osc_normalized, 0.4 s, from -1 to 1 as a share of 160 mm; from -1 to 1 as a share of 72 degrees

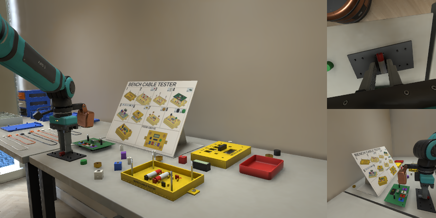R 406 425 31, 0 -1 -100, -28 96 0, 24. Camera 160 -493 281, 61 78 -13, 79 -62 -3

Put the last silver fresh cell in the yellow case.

[0.001, 0.002, -0.027, 0.000, 0.000, 0.000, 0.81]
